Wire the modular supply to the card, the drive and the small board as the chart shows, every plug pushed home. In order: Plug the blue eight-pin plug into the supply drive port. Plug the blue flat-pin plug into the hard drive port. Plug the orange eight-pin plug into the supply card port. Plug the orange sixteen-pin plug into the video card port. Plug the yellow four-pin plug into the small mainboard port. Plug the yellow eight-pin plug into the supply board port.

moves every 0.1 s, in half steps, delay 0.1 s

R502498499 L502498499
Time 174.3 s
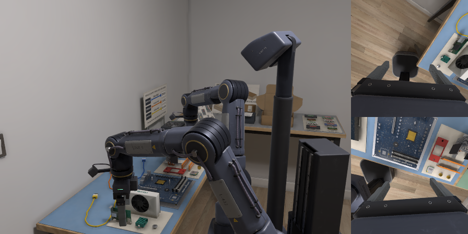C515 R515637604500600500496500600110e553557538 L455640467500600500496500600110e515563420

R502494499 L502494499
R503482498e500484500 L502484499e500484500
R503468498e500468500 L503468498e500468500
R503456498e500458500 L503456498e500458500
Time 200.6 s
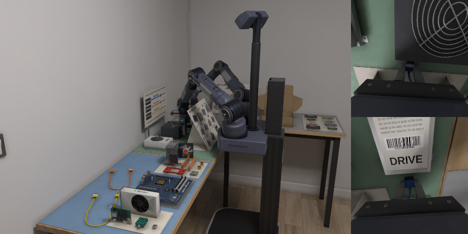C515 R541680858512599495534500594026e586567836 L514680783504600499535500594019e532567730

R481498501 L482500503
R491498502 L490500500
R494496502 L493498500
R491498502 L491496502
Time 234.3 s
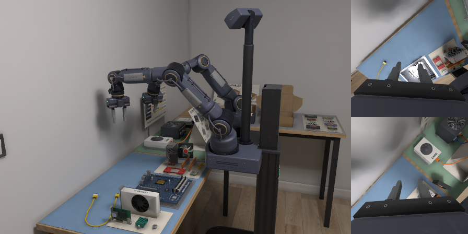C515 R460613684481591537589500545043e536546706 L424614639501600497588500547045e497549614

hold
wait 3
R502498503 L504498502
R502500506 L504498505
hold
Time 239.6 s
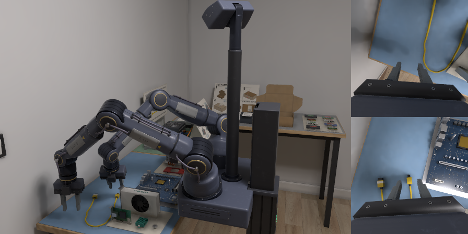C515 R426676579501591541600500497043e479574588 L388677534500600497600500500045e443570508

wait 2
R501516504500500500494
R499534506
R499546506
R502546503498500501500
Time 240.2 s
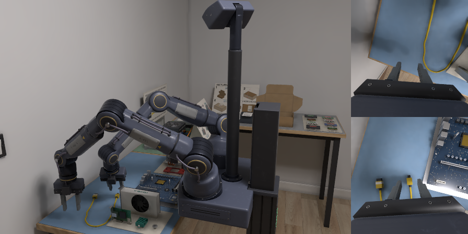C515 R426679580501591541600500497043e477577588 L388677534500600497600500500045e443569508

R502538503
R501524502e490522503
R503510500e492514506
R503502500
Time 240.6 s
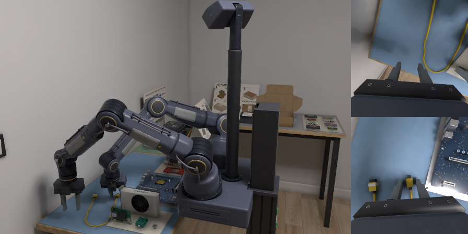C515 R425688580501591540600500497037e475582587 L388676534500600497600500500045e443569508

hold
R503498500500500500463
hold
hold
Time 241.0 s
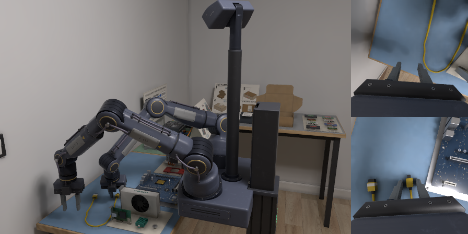C515 R426688580501591540600500497037e475583588 L388677534500600497600500500045e443569508

hold
hold
hold
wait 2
R499478506498502501500
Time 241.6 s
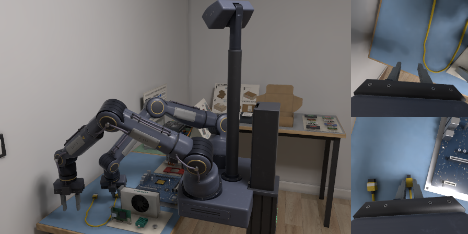C515 R426688580501591540600500497016e475583588 L388677534500600497600500500045e443569508

R496458511496504505500 L502498503
R500456520485512521500 L505498514
R505468526476522538500 L507498527
R508480531471528549500 L514498552
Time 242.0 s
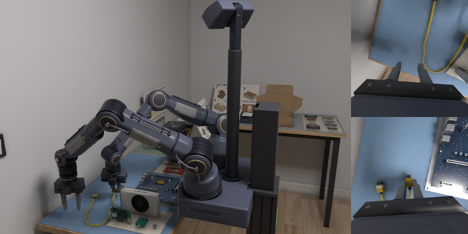C515 R425681583493594534599511490017e477575591 L388677536500600497600500500045e443569509

R509494528472528550500e545436477 L516498575498498501500
R506498525478526548500e547458423 L518498591
R503496520484524542500e546482394 L521498599500498500500
R502496513490516530500e534502405 L522498603500496500500
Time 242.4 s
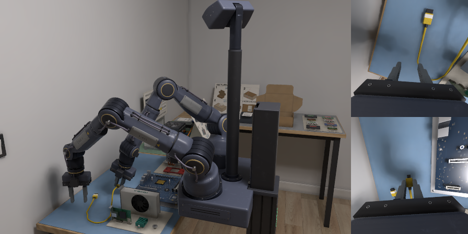C515 R426680589465591521585540466016e487561587 L391677553500600496600500502045e443570518

R502494509496508518500e521510437 L521500602
R502496506499504508500e511508467 L522500603500498500500
R500498503 L519500593
L516498575
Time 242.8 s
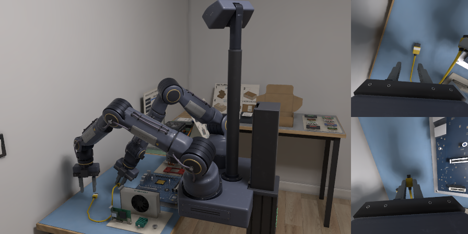C515 R426679591456587521578549460016e493561572 L395677575500600496600500504045e444574532

L511498552
L506498525501498502500
hold
L503498500
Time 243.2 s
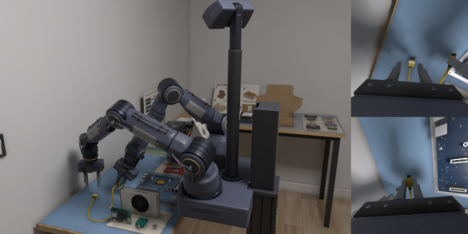C515 R426679591456587521578549460016e493561572 L397677584500600496600500504045e445577540

R503498500
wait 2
L502498499
hold
R502498499 L500498497
L500498497
hold
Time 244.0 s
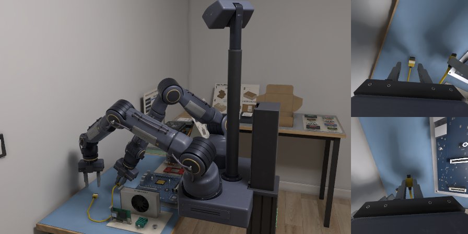C515 R426679590456587521578549460016e493561572 L397677584500600496600501505045e445577540

hold
L508498491500506500494
L514502482500512497500
L514518482500512497500
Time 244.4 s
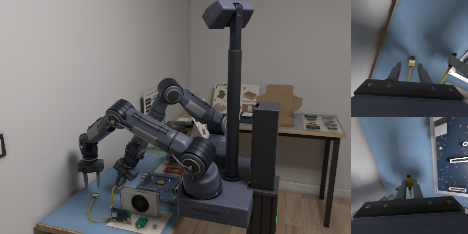C515 R426679590456587521578549460016e493561572 L397677583500600496600500503045e445576539

L510534487500508500500
L505544494
L503544498
L503534500
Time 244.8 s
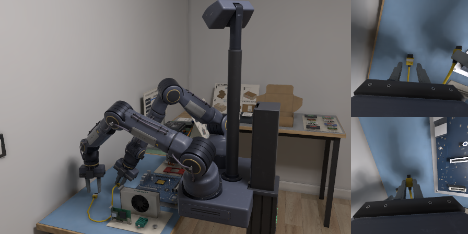C515 R426679590456587521578549460016e493561572 L399683580500600496600499497039e444578538

L503520500
L503508500
hold
hold
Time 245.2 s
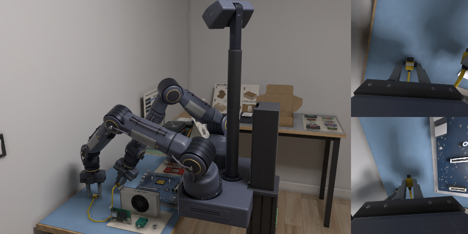C515 R426679590456587521578549460016e493561572 L399689580500600496600500497039e443582539

L501498502500500500461
hold
hold
hold
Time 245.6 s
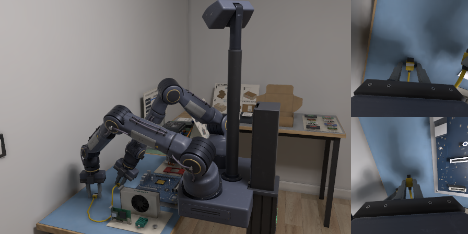C515 R426679590456587521578549460016e493561572 L399689580500600496600499497038e443582539

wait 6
L503498500
hold
hold
R503478500 L503474500
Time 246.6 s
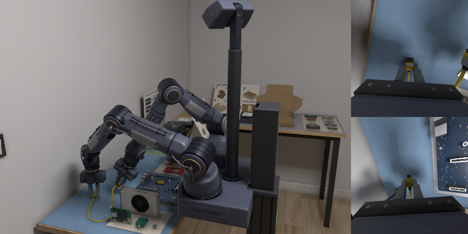C515 R426679590456587521578549460016e493561572 L399689580500600496600499497020e443582539

R503454500e517468517 L503448500
R503430500e529454523 L504418502
R503414500e540446527 L503402500
R503402500e547444527 L502390499
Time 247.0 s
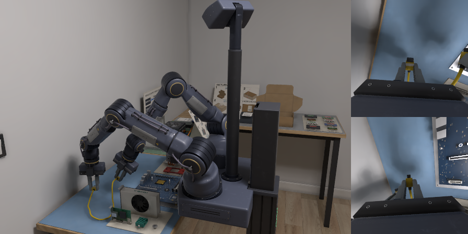C515 R426668590456587521578549460016e497555574 L399676580500600497600500497020e445575537

R503400500498500501500 L503388500
R508404504496498501500 L505388504500494500500
R513404510493498500500 L508390507500488500500
R517404517488496501500 L510390510503482500500
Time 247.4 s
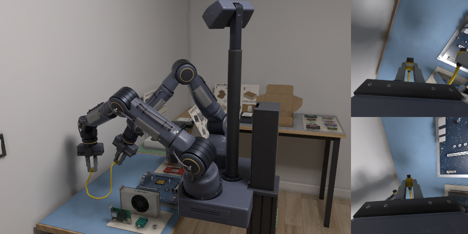C515 R427647591455588518578548460016e508542582 L399652580500600497600500500020e450563533

R524406519484492502500 L515390514503474500500
R531408525481490501500 L516392515503468500500
R534406529476490501500 L520392517503462500500
R539406533473488500500 L523394521503456500500
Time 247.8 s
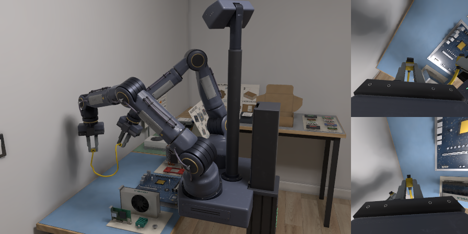C515 R432627596454589504580544459016e522532602 L402629583500600499598500520019e457554531

R546408538468486501500 L525396524506450501500
R549416543466484501500 L527406523507446502500
R553420548462482499500 L529412523505440504500
R558432552459480498500 L535426524504436505500
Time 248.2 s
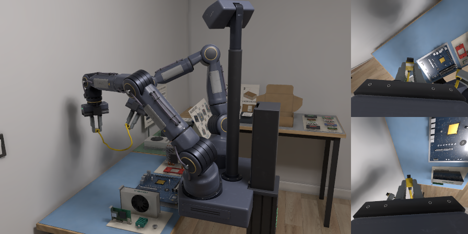C515 R442608605454586478584534458016e540529625 L408607588498600503583500556019e465547532

R560444555456480498500 L536438525505430506500
R560460558456480498500 L537458523505430506500
R558476559455478496500 L538478521505430506500
R558486562455478496500 L538490521503426508500
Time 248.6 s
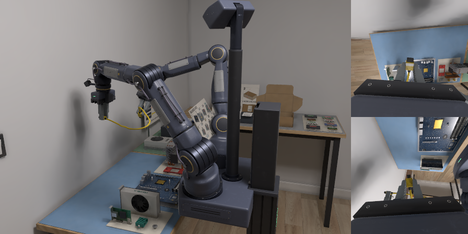C515 R455597617461574445591520463016e552530633 L415596594492600504544500590019e473542534

R558492562456480495500 L539498519502428506500
R558494564455480493500 L542500516500428507500
R554494562457480492500 L542498513500434507500
R542496551465482493500 L536498511499446506500
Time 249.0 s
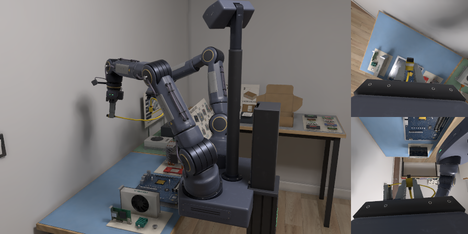C515 R468594631473552419596507473016e545532638 L424595599485599499492500600019e481538538

R531498535476488495500 L526498505498460504500
R515498514488494497500 L513498500500480503500
hold
R500500497 L502500496
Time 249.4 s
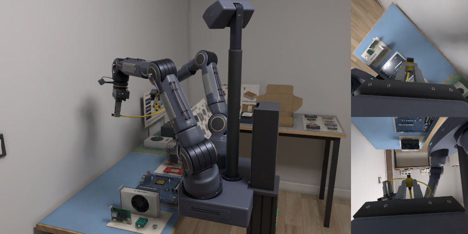C515 R473594638481540410598501480016e538536644 L428595600483598494468500595019e486537541

hold
hold
hold
hold
hold
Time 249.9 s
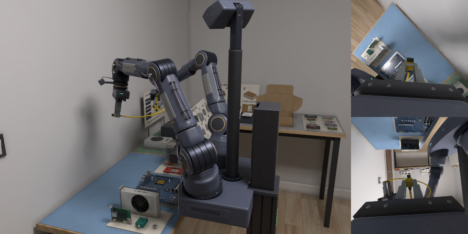C515 R473594638481540410598500480016e537536644 L428595600483598495468500595019e486537541

B500498500
B500494500
L502498499 B500489499
B501484498
B501479498
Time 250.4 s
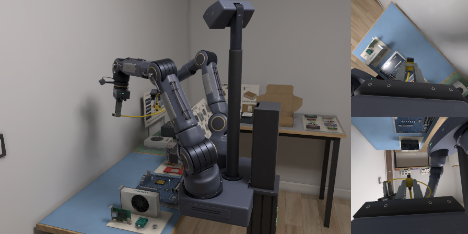C515 R474594640481540410598500480016e538536646 L429595602484599495468500595019e487537543

B501474498
B501469497
B501464497
B501460497
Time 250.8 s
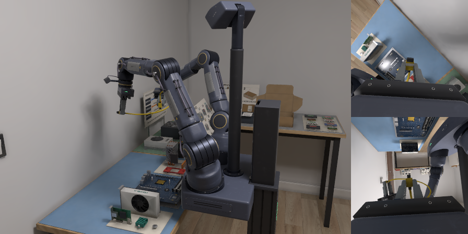C515 R478594651481540410598500479016e542536657 L433595614484599495469500595019e490537554

B501457496
R502498496 B501452495
B501448495
B501443495
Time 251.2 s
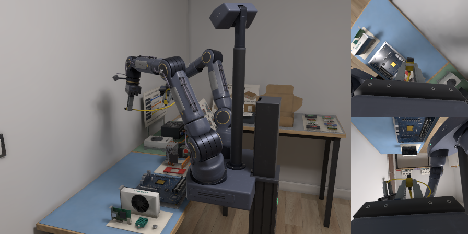C515 R485594670480540411598500478016e550536675 L440595633483598495470500595019e496537573

B502441495
B502439495
B502435494
B501433494
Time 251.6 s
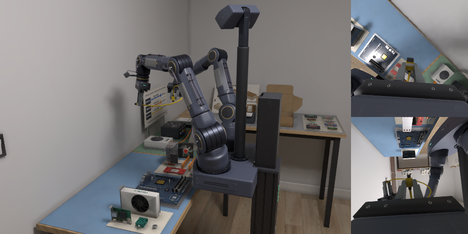C515 R496594695478540411597500476016e560536699 L450595659483598495472500596019e505537598

B502430494
B502429494
B502428494
B501427494
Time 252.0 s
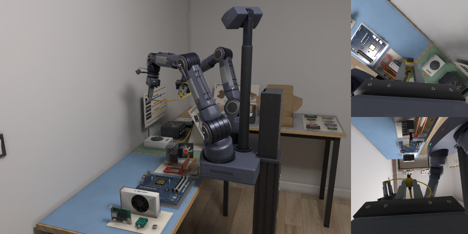C515 R509594724476540411597500475016e573536727 L462595689483598496473500596019e516537627

B502426493
B502424493
B502425493
B502426494
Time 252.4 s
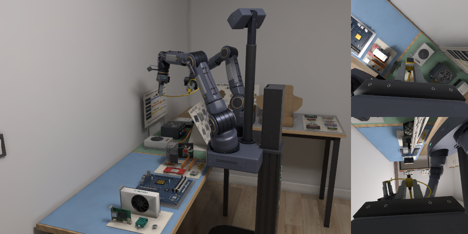C515 R523594755475540412596500473016e588536757 L475595721483598496475500597019e528537658

B502427494
B501428493
B501429493
B502430494
